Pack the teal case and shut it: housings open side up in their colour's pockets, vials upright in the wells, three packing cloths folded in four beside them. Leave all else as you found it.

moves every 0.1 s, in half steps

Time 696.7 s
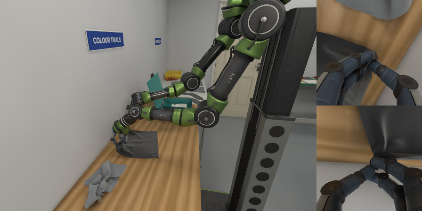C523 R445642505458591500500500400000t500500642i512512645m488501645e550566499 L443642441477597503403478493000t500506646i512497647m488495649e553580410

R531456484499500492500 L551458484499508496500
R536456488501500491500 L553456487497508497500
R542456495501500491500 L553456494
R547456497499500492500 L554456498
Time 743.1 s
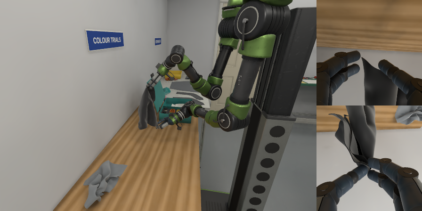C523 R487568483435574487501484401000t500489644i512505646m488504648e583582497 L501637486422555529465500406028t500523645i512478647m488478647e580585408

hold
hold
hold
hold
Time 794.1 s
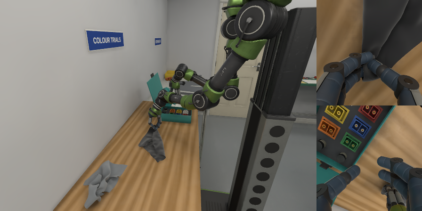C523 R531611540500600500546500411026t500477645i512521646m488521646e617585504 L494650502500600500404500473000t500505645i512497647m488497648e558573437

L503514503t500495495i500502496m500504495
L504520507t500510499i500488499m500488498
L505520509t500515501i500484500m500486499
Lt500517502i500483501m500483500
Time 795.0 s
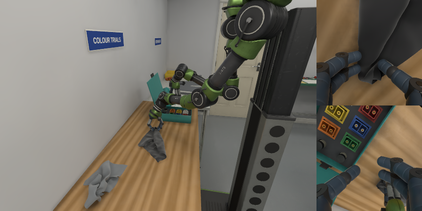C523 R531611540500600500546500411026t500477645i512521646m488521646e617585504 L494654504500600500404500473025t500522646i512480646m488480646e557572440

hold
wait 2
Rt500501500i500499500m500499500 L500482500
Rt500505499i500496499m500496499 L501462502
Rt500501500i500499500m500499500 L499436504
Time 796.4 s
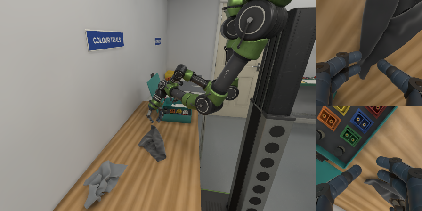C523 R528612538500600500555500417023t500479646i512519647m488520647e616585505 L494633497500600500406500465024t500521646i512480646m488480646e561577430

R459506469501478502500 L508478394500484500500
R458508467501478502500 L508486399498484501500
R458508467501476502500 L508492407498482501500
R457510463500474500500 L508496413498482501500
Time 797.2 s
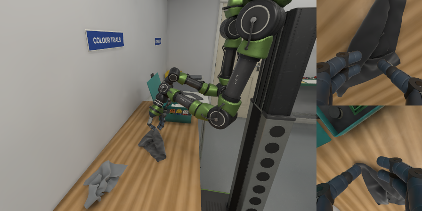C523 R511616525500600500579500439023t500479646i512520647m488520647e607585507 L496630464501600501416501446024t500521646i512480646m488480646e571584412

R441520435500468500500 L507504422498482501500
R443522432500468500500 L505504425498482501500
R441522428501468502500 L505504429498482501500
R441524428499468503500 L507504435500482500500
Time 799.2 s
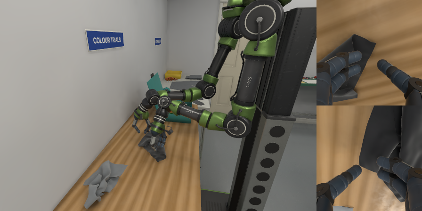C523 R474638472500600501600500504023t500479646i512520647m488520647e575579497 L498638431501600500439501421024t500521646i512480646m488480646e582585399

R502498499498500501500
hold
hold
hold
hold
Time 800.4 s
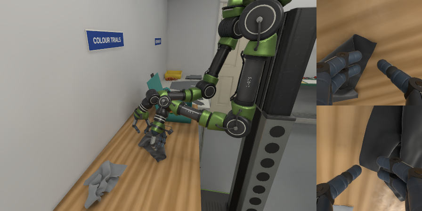C523 R474638472500600500600500504023t500479646i512520647m488520647e575579497 L498638432501600500439500421024t500521646i512480646m488480646e582585400

hold
R504498505501500502500 L502502499500492500500t500497499i500501500
R504496513499502504500 L503506501500484500500t500493498i500504499m500504499
R507494521499502509500 L501512502501474502500t500497499i500501500m500501500
R507494527498502513500 L499518504499468503500t500493498i500505499m500505499
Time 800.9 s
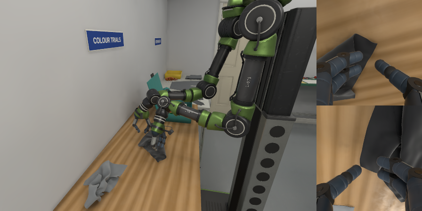C523 R474638473497600500600503504023t500479646i512520647m488520647e576580498 L498639432500600500445501417017t500517645i512482646m488482646e581585400

R508494531499502515500 L499520504498462501500t500500501i500500501m500500501
R507492534499502515500 L501520504500460500500t500496499i500503499m500503499
R507492534499502515500 L501520504500458500500t500504502i500499501m500500501
R508494531499502515500 L499522503500458500500t500504501
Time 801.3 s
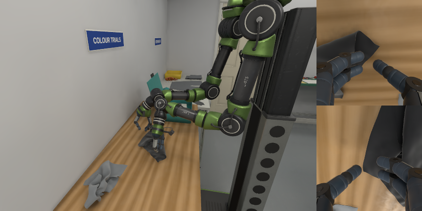C523 R475637479489599499599511503023t500479646i512520647m488520647e583582501 L498643433500600500465500406014t500514644i512484646m488483646e577585403

R508494531497504516500 L499522503500458500500m500499501
R508494533497504516500 L499522503500460500500
R507492534497504516500 L501522504500460500500
R508494531498502513500 L501522504498460501500
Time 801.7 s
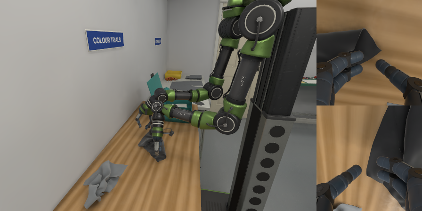C523 R475636484481598497598519501023t500479646i512520647m488520647e589583503 L498647433500600500486500401019t500519646i512483647m488483647e573585405

R506492532499502515500 L501520504500458500500
R507494529498502513500 L501520502500460500500
R507494527500502513500 L499518503500466500500
R507494521499502509500 L501514502500474500500
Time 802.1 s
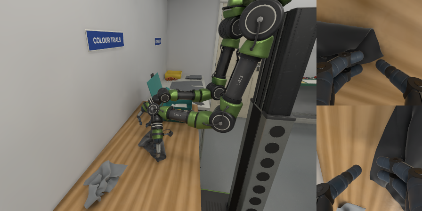C523 R476635489472596496596528499023t500479646i512520647m488520647e594584505 L497651434500600500513500401019t500519646i512483647m488483647e569584407

R504496511500502506500 L501508502500484500500
hold
hold
hold
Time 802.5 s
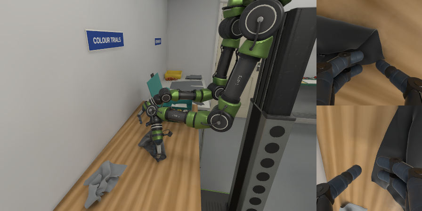C523 R476635491469595497595531498023t500479646i512520647m488520647e596585505 L497652434500600500520500402019t500519646i512483647m488483647e568584408

L502502499
L502506499
L502512499
L502518499
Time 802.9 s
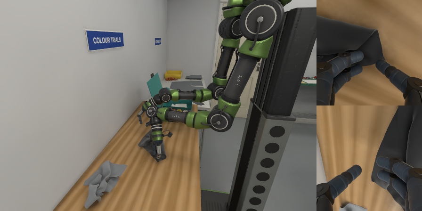C523 R476635491469595497595531498023t500479646i512520647m488520647e596585505 L497654434500600500520500402019t500519646i512483647m488483647e568583408

L502520499
L500520500
L500518500
L500512500
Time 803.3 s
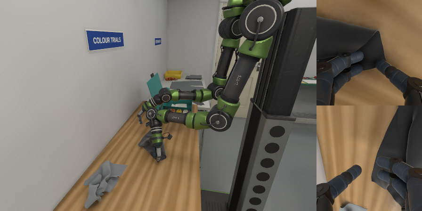C523 R476635491469595497595531498023t500479646i512520647m488520647e596585505 L497657434500600500520500402019t500519645i512483647m488483647e567583409

hold
L501506497
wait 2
Lt500496500i500504500m500504500
Li500505500m500505500
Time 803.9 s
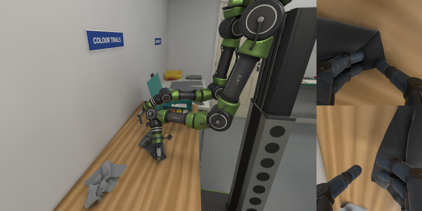C523 R476634491469595497595531498023t500479646i512520647m488520647e596585505 L497657434500600500520500402019t500519645i512483647m488483646e567583409

Lt500495500
Lt500496500i500505500m500505500
Lt500496500i500505500m500504500
Lt500496500m500504500
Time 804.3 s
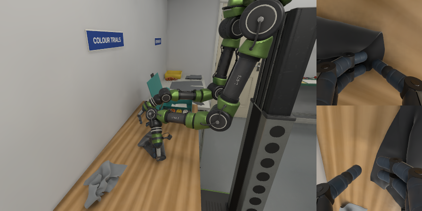C523 R476635491469595497595531498023t500479646i512520647m488520647e596585505 L497657434500600500520500402007t500513645i512489646m488489646e567583409

Lt500496500i500505500m500504500
Lt500496500i500504500m500504500
Li500504500m500504500
Lt500496500i500504500m500504500
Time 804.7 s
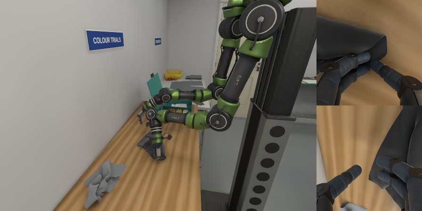C523 R476634491469595497595531498023t500479646i512520647m488520647e596585505 L497657434500600500520500402000t500509645i512493646m488492646e567583409

Li500505500m500504500
Lt500501500i500505500m500505500
Li500506500m500505500
L504506499i500501500m500506500
Lt500491497i500506497m500505497
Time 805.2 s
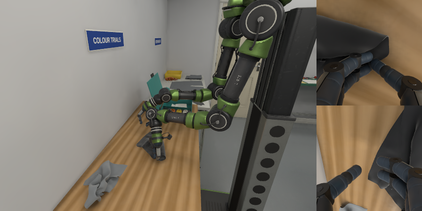C523 R476635491469595497595531498023t500479646i512520647m488520647e596585505 L497657434499600500520500402000t500511646i512497647m488496647e566583409

Lt500483492i500511494m500511494
Lt500477488i500515491m500514491
hold
Lt500482490
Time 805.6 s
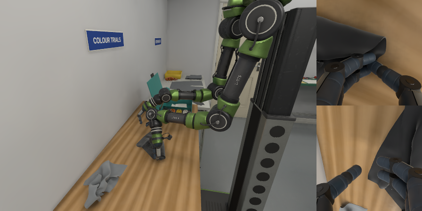C523 R476635491469595497595531498023t500479646i512520647m488520647e596585505 L497657434499600500520500402000t500505643i512501644m488497645e567583409

Li500511494
Lt500483491
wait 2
L503498497500502500500
L505492496500504500500
L506482494499506498500
L506474492499510498500
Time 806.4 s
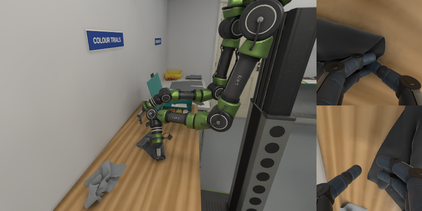C523 R476635491469595497595531498023t500479646i512520647m488520647e596585505 L497657434499600500518500402000t500505643i512501644m488497645e568583408

L508470491500512500500
L508470491500512500500
L506474492500510500500
L505480494
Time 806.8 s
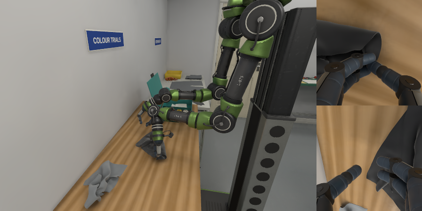C523 R476634491469595497595531498023t500479646i512520647m488520647e596585505 L498652432500600500512500401000t500505643i512501644m488497645e570584407

L503488497500504500500
hold
hold
hold
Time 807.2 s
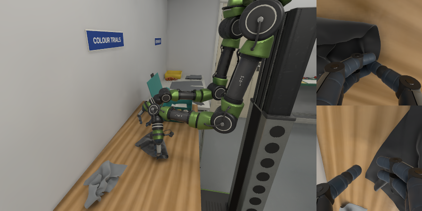C523 R476635491469595497595531498023t500479646i512520647m488520647e596585505 L498650432500600500510500400000t500505643i512501644m488497645e571584406

hold
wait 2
R501500496501500496500 L503500495500506500500
R501502489501498491500 L503500489500514500500
R498502482501498485500 L505500482500524500500
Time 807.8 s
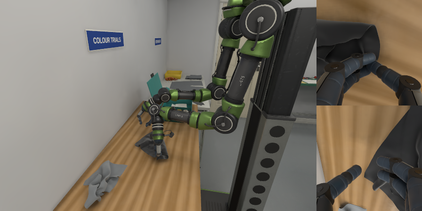C523 R476635490472596497596528498023t500479646i512520647m488520647e594584505 L498650431500600500505500400000t500505643i512501644m488497645e571584406

R499504477502498480500 L507500477500532500500
R498504473503498478500 L510502472500536500500
R497504472503498478500 L510502472501538502500
R497504472503498476500 L508502472501538502500
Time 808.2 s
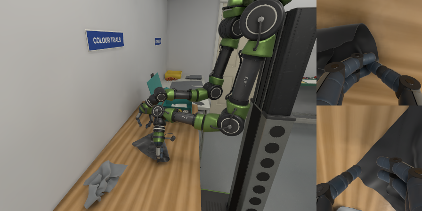C523 R476636486485599498599515500023t500479646i512520647m488520647e588583503 L499650426500600500484500401000t500504643i512501644m488497646e577585403

R497504472503498476500 L508500472501538502500
R498506473503498476500 L507500470500538500500
R496504474502498480500 L507500470500538500500
R498504473502500487500 L507500470500538500500
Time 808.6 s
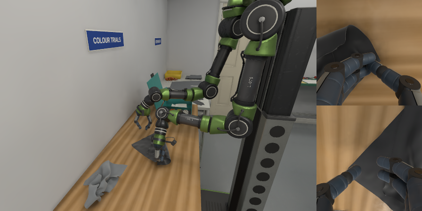C523 R475637482497600500600503501023t500479646i512520647m488520647e579581501 L500651422500600500465500406000t500504643i512501644m488497646e583585399

R498504473 L507500470500538500500
R500506475501498497500 L507498470501538502500
R501504477 L508498472501538502500
R500504475 L507498470501536502500
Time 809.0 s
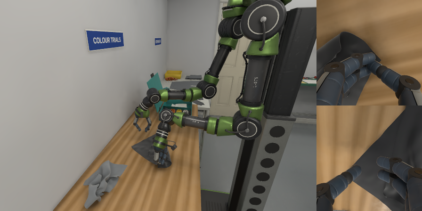C523 R475638477500600500600500502023t500479646i512520647m488520647e576580499 L501651416500600500442501418000t500504643i512500644m488497646e589585396

R500504475 L507498470498536501500
R498506475 L507500470498538501500
R499506477 L505498471499538503500
R500504479500498500500 L507500475501532502500
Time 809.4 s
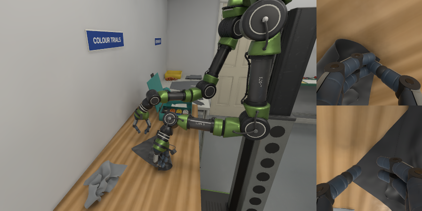C523 R474639472500600500600500502023t500479646i512520647m488520647e575579497 L502651411500600500426500433000t500504643i512500645m488497646e595584394

R501502485 L507498481501524502500
R501500491 L505498488500514500500
L503498495
hold
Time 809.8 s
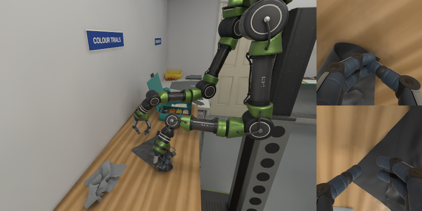C523 R474640471500600500600500503023t500479646i512520647m488520647e574579497 L502651409500600500420500440000t500504643i512500645m488497646e598584394

hold
hold
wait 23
R499502492498502501500
R494506481
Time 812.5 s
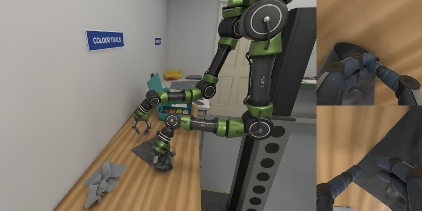C523 R474640471500600500600500503023t500479646i512520647m488520647e574579496 L502651409500600500420500440000t500504643i512500645m488497646e598584394

R485512465498504501500
R479518454500506500500
R477522448500508500500
R477526448500508500500
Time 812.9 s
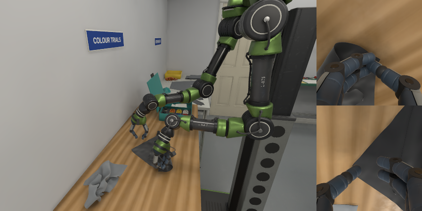C523 R470643463500600500600500499023t500479646i512520647m488520647e569576493 L502651409500600500420500440000t500504643i512500645m488497646e598584394

R479532454
R482538462
R486538471
R489532478
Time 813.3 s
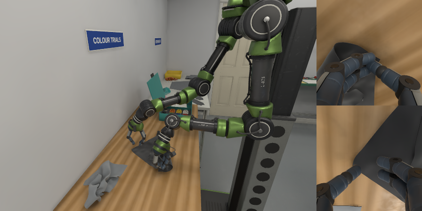C523 R467649456500600500600500497023t500479646i512520647m488520647e562572488 L502651409500600500420500440000t500504643i512500645m488497646e598584394

R494518489
hold
hold
hold
hold
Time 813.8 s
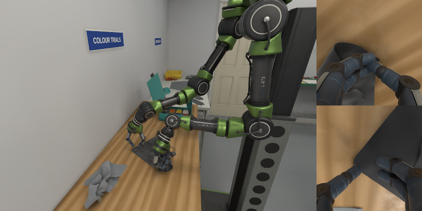C523 R466651455500600500600500497023t500479646i512520647m488520647e560570487 L502651409500600500420500440000t500504643i512500645m488497646e598584394

hold
hold
hold
R503500503
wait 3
R502502499
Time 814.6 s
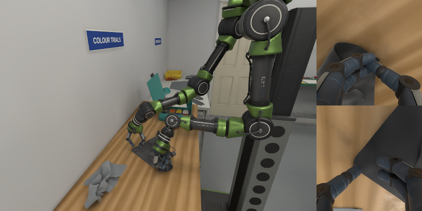C523 R466652455500600500600500497023t500479646i512520647m488520647e560570487 L502651409500600500420500440000t500504643i512500645m488497646e598584394

R502506499
R502512499
R502518499
R501522497
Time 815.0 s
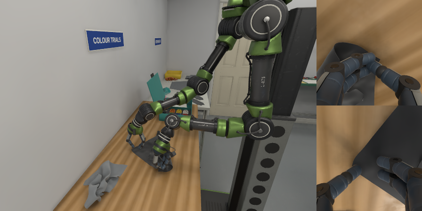C523 R466654455500600500600500497023t500479646i512520647m488520647e559570486 L502651409500600500420500440000t500504643i512500645m488497646e598584394

R503522497
R501518497
R504514499
hold
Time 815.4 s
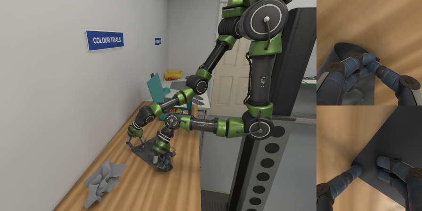C523 R466657454500600500600500497023t500479646i512520647m488520647e557568485 L502651409500600500420500440000t500504643i512500645m488497646e598584394

hold
hold
hold
Rt500505500i500495500m500495500
hold
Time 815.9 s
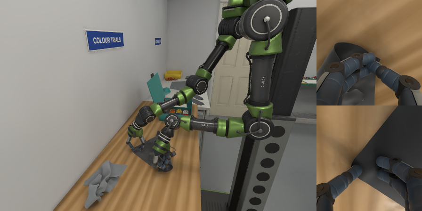C523 R466657454500600500600500497020t500481646i512518646m488518647e557568485 L502651409500600500420500440000t500504643i512500645m488497646e598584394

Rt500506500
Rt500506500i500495500m500495500
Rt500506500i500495500m500495500
Rt500506500m500495500
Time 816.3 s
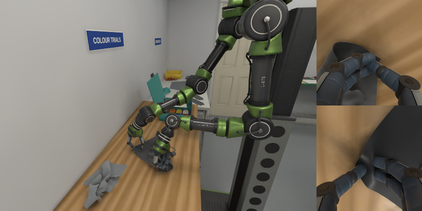C523 R466657454500600500600500497008t500488646i512513646m488513647e557568485 L502651409500600500420500440000t500504643i512500645m488497646e598584394

Rt500506500i500495500m500495500
Rt500506500i500495500m500495500
Rt500506500i500495500m500495500
Rt500506500i500495500m500495500
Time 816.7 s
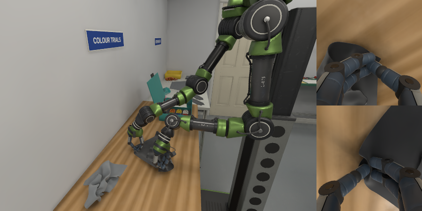C523 R466657454500600499600500497000t500493646i512508647m488509647e557568485 L502651409500600500420500440000t500504643i512500645m488497646e598584394

Rt500506500i500495500m500494500
R505504503t500506499i500494499m500493499
Rt500503499i500493499m500492499
Rt500506497i500496498m500495498
Rt500514493i500490495m500490495
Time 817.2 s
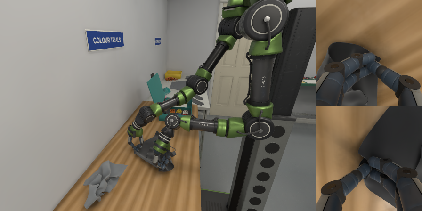C523 R466657454500600499600500497000t500493648i512507648m488507648e557568485 L502651409500600500420500440000t500504643i512500645m488497646e598584394

Rt500522488i500485492m500484492
Rt500526485i500480490m500480490
Ri500481491
hold
hold
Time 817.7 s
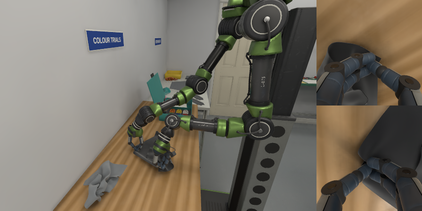C523 R466657454500600499600500497000t500495646i512505647m488507647e557568485 L502651409500600500420500440000t500504643i512500645m488497646e598584394

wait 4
R508498504500502500500
R509490503
R512478505500504500500
R512466505500506500500
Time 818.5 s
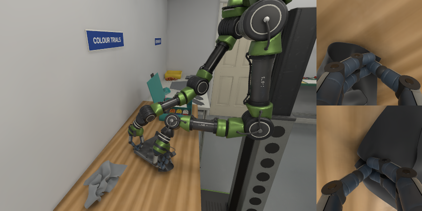C523 R467656454500600499600500496000t500495646i512505647m488506647e559570486 L502651409500600500420500440000t500504643i512500645m488497646e598584394

R513460506502506499500
R513460506502506499500
R512466505502506499500
R509474503
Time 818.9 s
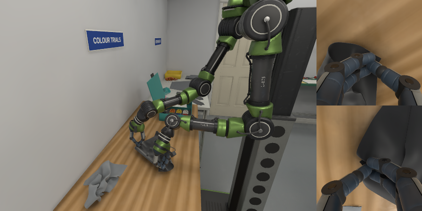C523 R469649455500600500600500492000t500495646i512505647m488506647e563572487 L502651409500600500420500440000t500504643i512500645m488497646e598584394

R507484502
hold
hold
hold
R504488507500504500500 L503486501500502500500
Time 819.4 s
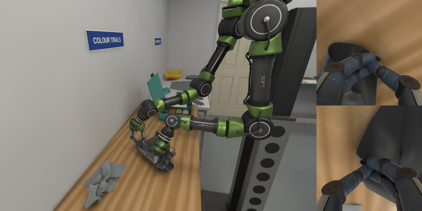C523 R469648455500600500600500492000t500495646i512505647m488506647e564573488 L502651409500600500420500440000t500504643i512500645m488497646e598584394

R506476513500506500500 L501472504500504500500
R509460520500512500500 L498452507500506500500
R512448525500514500500 L497440511500506500500
R516442531500518500500 L494432513500508500500
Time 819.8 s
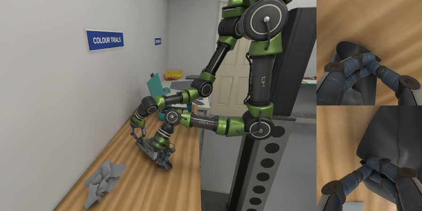C523 R470642458500600500599500486000t500496646i512505647m488506647e566574489 L502644410500600500419500442000t500504643i512500645m488497645e599584394

R517440534500518500500 L494430514500508500500
R520442536499518498500 L492432515500508500500
R518442536499518498500 L491434518500508500500
R520442536500518500500 L489436518500510500500m500512494
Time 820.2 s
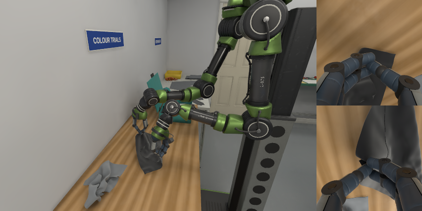C523 R473632464500600500597500476000t500496646i512505647m488506647e570576492 L500633412500600500416500446000t500503643i512500645m488499645e597584394

R520442538500516500500 L490438520500510500500
R521442539500516500500 L490442522500512500500
R522444541500516500500 L489444525500510500500
R522446543500518500500 L488444527500510500500
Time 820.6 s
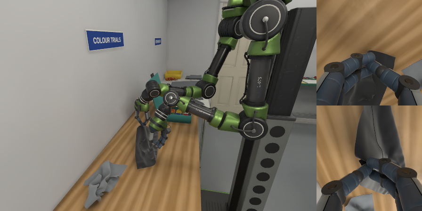C523 R476623470500600499594500466000t500496646i512505647m488506647e573578494 L498623416500600500413500451000t500503643i512500645m488499645e593585395

R523446545500518500500 L488446529500510500500t500487493i500510495m500510495
R525448545501518497500 L486446530500512500500t500494497i500505498m500505498
R525448547501516497500 L486448530500512500500t500501500i500499500m500500499
R527446544502516499500 L487448531500512500500t500503501i500498501m500498501
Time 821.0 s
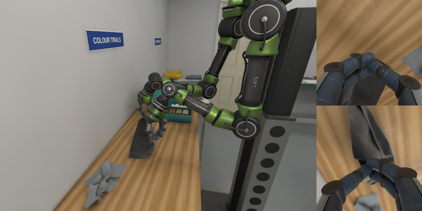C523 R479615477500600499591500458000t500496646i512505647m488506647e575579496 L496615420500600500410500456000t500504643i512499645m488499645e587585397

R527446544500516500500 L489450531500510500500
R529448543500518500500 L488448533500510500500
R529448545499518498500 L488448533500510500500i500499500
R529450545501516497500 L486448536500510500500
